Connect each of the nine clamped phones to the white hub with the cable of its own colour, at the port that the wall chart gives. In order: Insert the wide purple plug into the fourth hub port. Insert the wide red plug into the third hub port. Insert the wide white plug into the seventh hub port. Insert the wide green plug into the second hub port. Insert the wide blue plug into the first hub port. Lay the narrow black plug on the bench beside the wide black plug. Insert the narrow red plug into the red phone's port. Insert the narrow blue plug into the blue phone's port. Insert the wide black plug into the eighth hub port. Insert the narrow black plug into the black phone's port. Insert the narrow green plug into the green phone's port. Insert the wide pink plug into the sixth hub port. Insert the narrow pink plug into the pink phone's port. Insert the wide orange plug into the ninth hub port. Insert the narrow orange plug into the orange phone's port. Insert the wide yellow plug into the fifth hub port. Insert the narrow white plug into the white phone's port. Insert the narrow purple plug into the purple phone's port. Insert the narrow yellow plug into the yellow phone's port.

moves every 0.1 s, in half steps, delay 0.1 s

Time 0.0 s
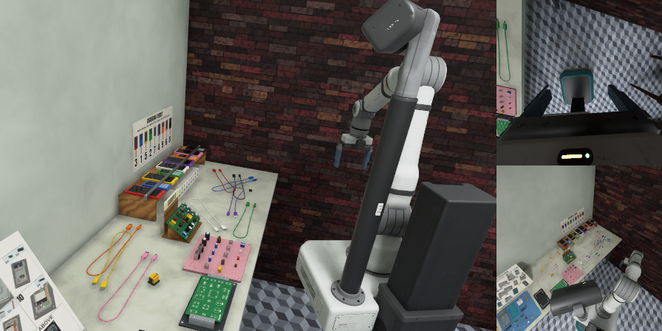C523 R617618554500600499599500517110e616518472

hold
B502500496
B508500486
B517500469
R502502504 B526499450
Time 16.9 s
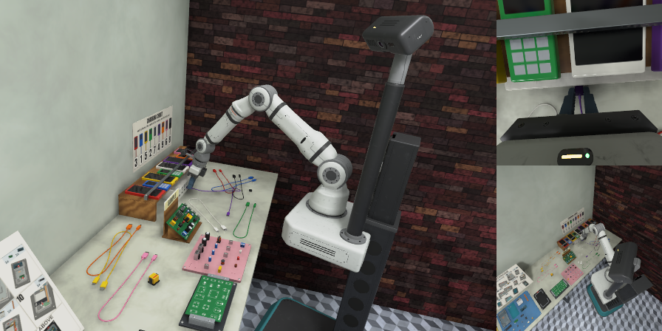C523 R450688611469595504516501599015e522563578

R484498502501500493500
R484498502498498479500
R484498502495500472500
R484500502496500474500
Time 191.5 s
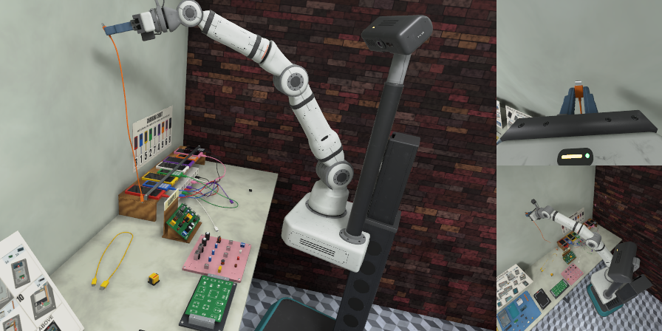C523 R402516494408532478477500597015e539537525

hold
hold
R512486508
R523474519501502497500
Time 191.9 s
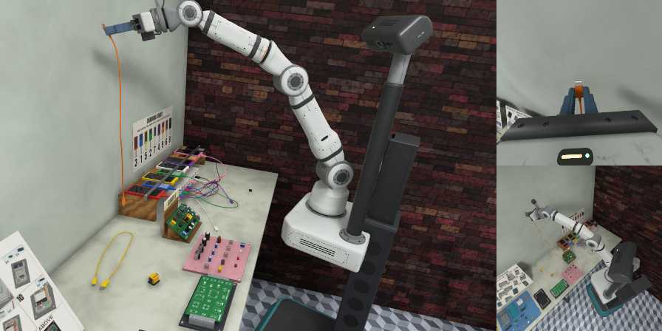C523 R403516494408532478477500597015e539536526

R536464530
R541466537501504497500
R546470548500506496500
R549470560502510495500
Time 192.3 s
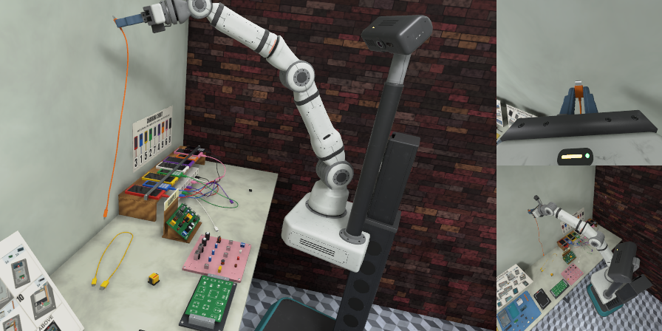C523 R411509501408534481480500598015e546532529

R552476572501512493500
R554484582501512493500
R555492596501514493500
R558496608501518493500
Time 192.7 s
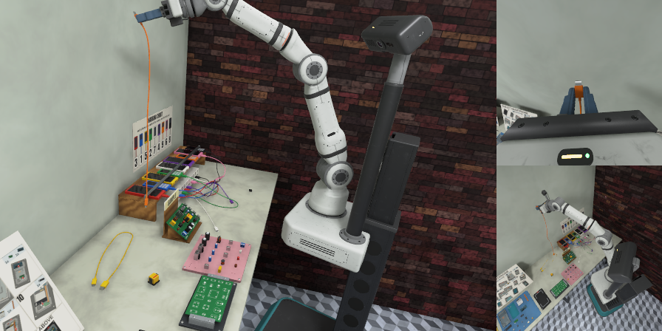C523 R421506517408538489488500599015e558525534

R561500615501520491500
R564502623500522489500
R566502628500522489500
R567502630501522491500
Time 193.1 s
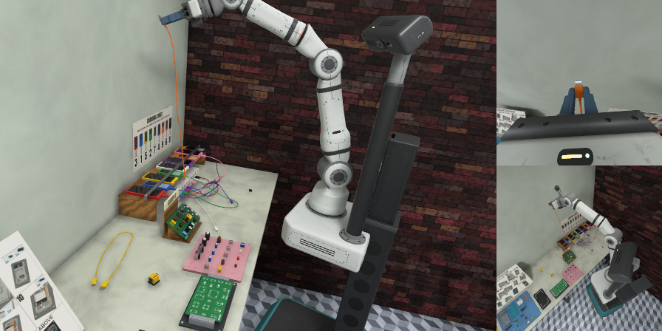C523 R434506541410543501502501600015e571521539

R568502628501524493500
R570500627500526494500
R573500628500528496500
R573500628501528497500
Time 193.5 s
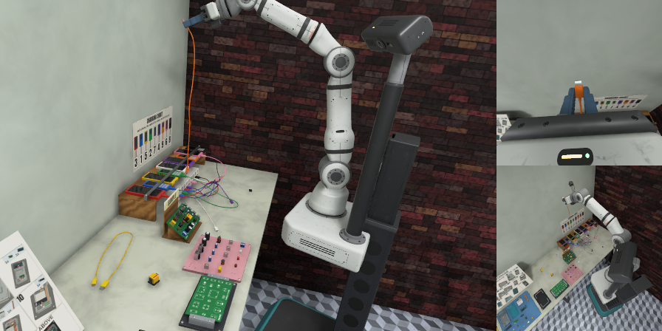C523 R449506567413547516518501598015e582519542

R574500630500530500500
R573500628500530500500
R574500630499530498500
R575498627501530497500
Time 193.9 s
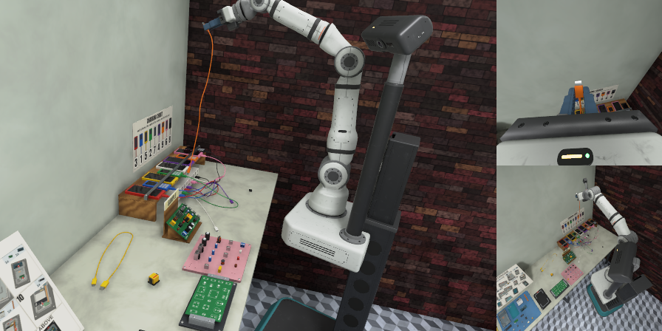C523 R464506592418547533537501593015e590518542

R575500629502530499500
R575500629502530499500
R575502629500530500500
R573506628500528500500
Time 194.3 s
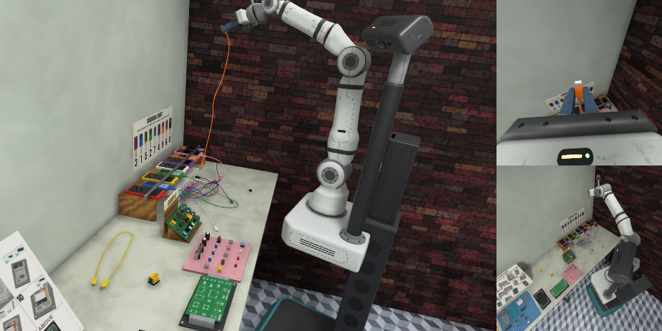C523 R479506617426547548555500584015e592518542

R573510628500526500500
R573514628502524499500
R573522628502522499500
R569530625499520498500
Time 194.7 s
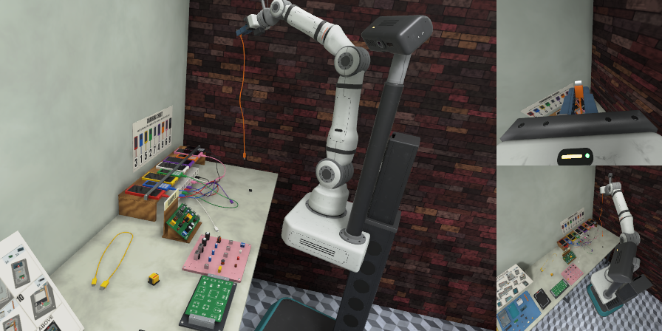C523 R494509642435547559567500574015e591518545

R564544623497514497500
R558556619495508493500
R547578608491500489500
R537596593488492486500
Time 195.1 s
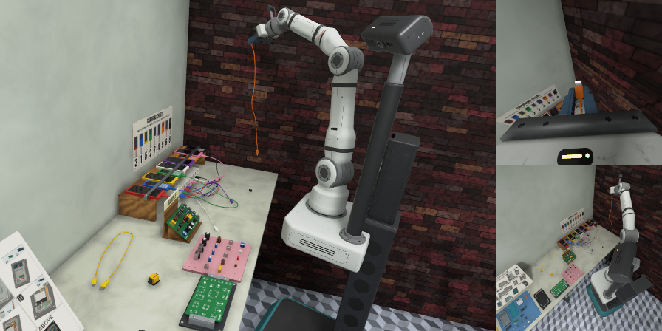C523 R506520665440552561571500570015e587519554

R521618571487482484500
R508630551487476484500
R487636531488470486500
R469634519490466487500
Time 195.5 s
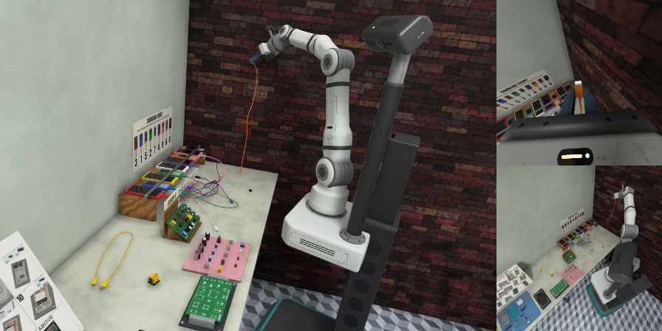C523 R508545676438564546560500580015e583522566

R449630519492464486500
R438624522491466484500
R428620524493466483500
R424620521493468483500
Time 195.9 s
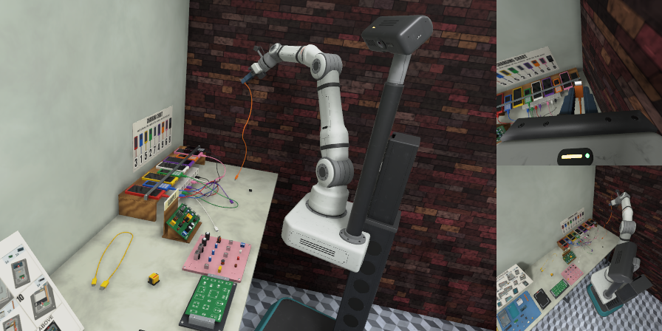C523 R496571681437573527539500592015e575530582

R424618514495470483500
R423618508494472481500
R426620500496474480500
R431622490496476480500
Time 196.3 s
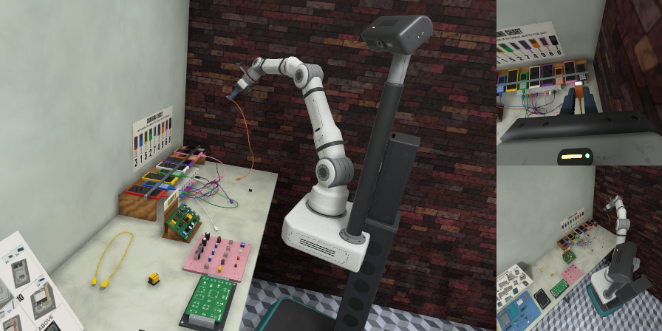C523 R481595683443581511519500598015e562543596

R439622473497480482500
R447620457499484481500
R462620440498490479500
R476616426498494479500
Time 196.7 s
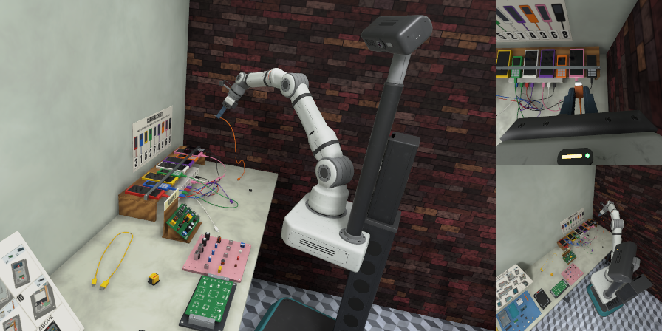C523 R470619675454589503507500600015e551551599

R493614421498500479500
R507612419500504478500
R523612419500508478500
R530614420498510479500
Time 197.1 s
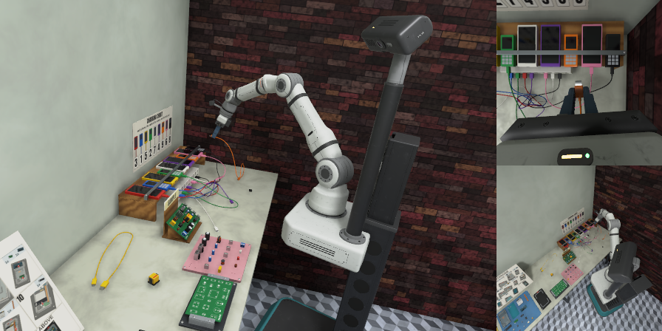C523 R471642659467594503509500600015e547550594

R524618432497512482500
R510626446498510484500
R487632469498506490500
R469628487
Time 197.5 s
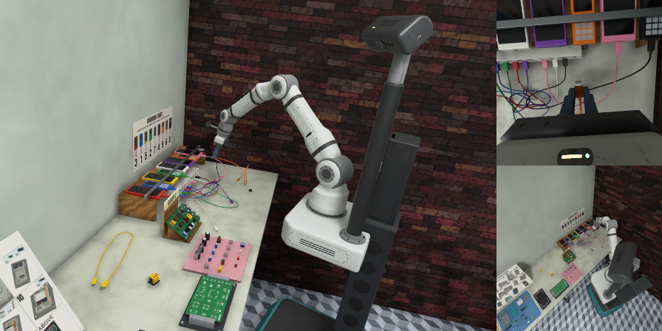C523 R473667648478597503516500599015e539556594

R455612501
R450590506
R453562507
R462538507
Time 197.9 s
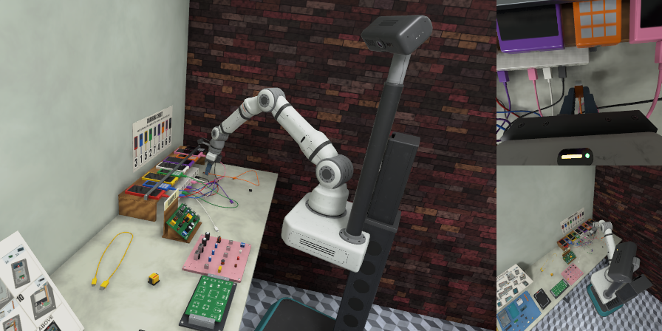C523 R463687649478598503516501599015e530571598

R480516504
hold
R500498500
hold
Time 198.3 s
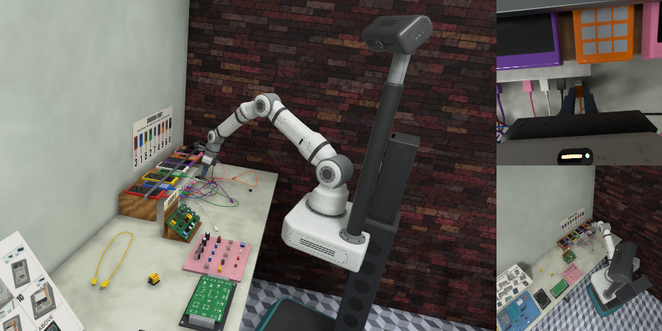C523 R461689649478597503516500599015e528574599

hold
hold
hold
hold
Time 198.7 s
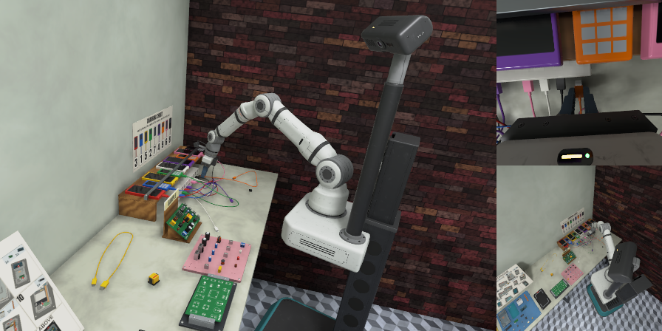C523 R461689649478597503516500599015e528574599

hold
hold
hold
hold
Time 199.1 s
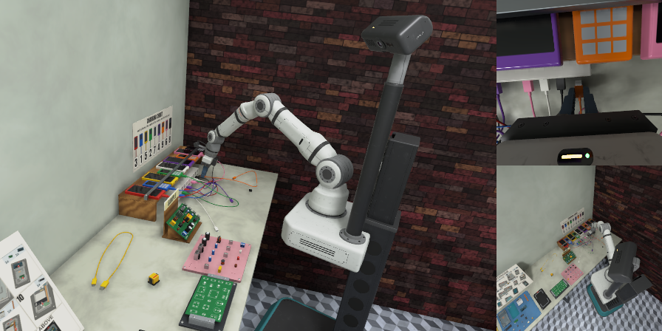C523 R461689649478597503516500599015e528574599

hold
R494498500
R488496503
R486496502503500501500
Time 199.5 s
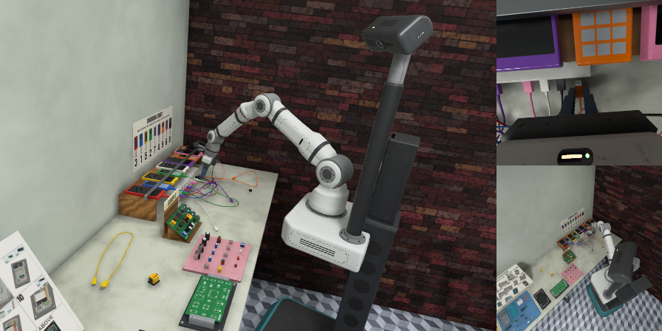C523 R460688650478597503516500599015e528575599

R487498501
R487498501
R488500503
R486500504
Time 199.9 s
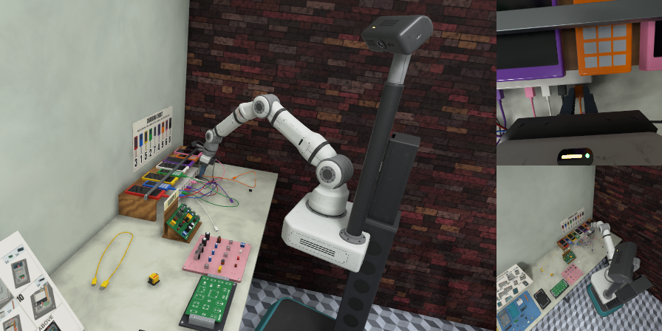C523 R458688650478597504516500599015e527576598

R486500502
hold
hold
hold
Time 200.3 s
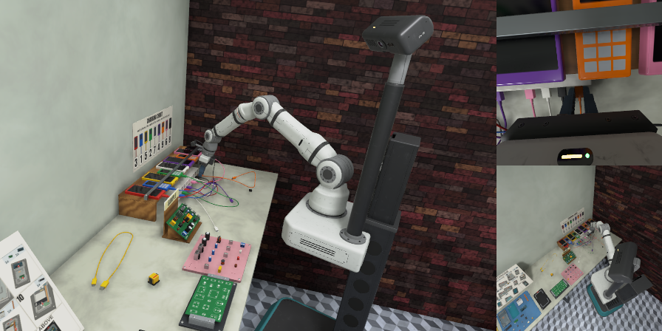C523 R457688650479598504516499599015e526577598

hold
R486500502
R480500504
R476500504
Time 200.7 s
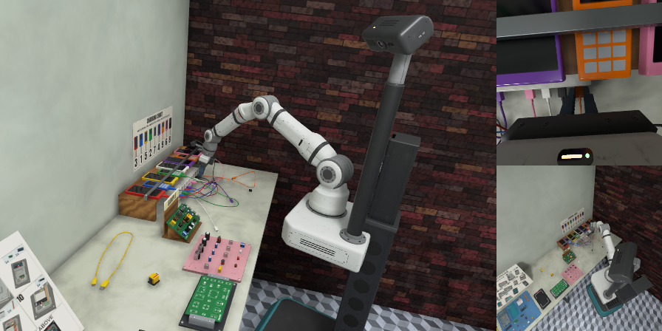C523 R456688650479598504516499599015e526577598

R477500503
hold
hold
hold
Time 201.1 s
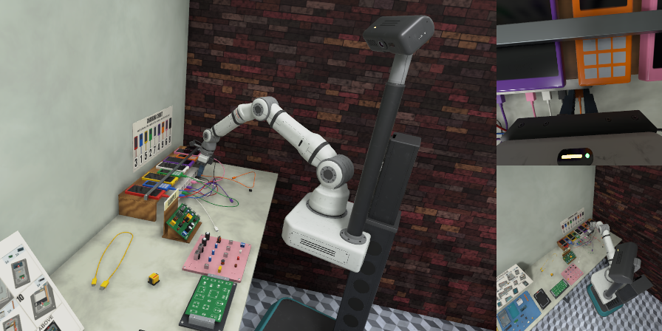C523 R456688650480598504516500599015e525578598

R479500502500500506500
hold
R487500501
R500500500
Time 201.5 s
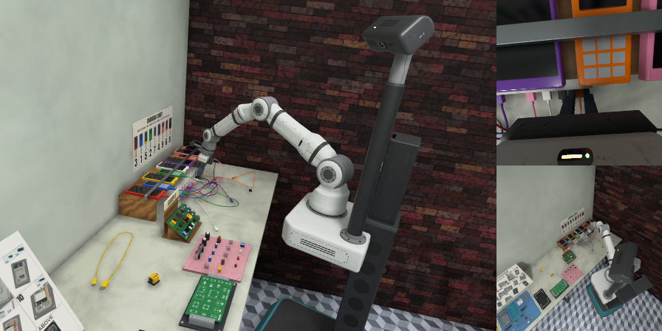C523 R456688650479598503517500599015e526578598

R504500500
hold
R504500500
hold
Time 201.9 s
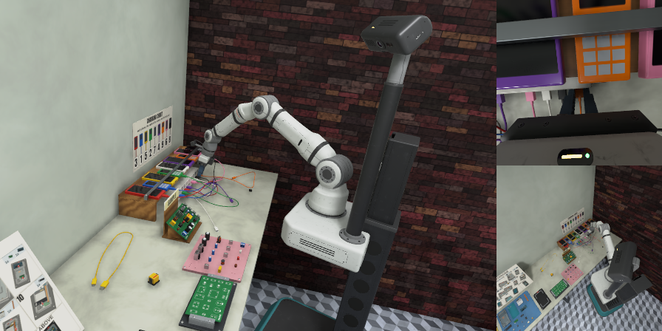C523 R456688650477597504516500599015e527576598

hold
R504500500499500498513
hold
hold
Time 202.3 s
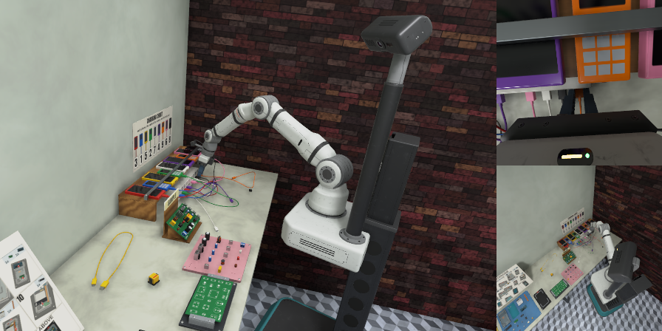C523 R456688650477597504516500599018e527577598

hold
hold
hold
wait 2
R507478497500500500494
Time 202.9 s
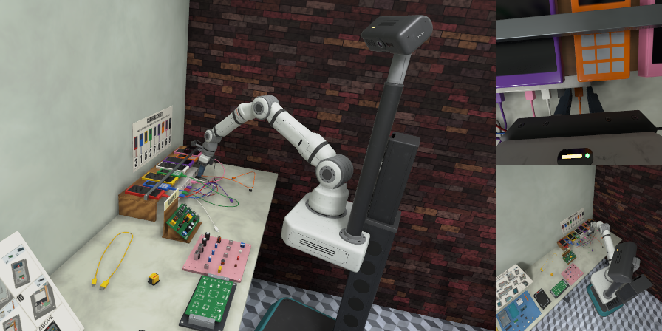C523 R457688650478597504516500599028e527577599

R516452498
R531418496
R544402492502498499500
R564392488502486499500
